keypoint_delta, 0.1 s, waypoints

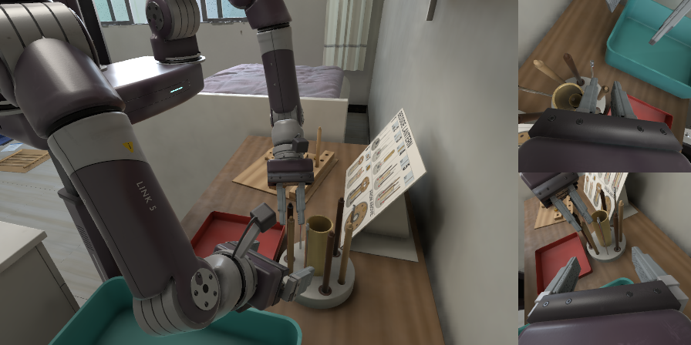R 15 372 332, 47 57 68, 82 1 -57, 94. L 51 395 466, -1 72 -69, -100 0 1, 27. Base. Camera 598, -2 52 86, 100 4 0

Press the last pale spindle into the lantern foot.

R499500501504500500502500497 L500450554517499493527498505
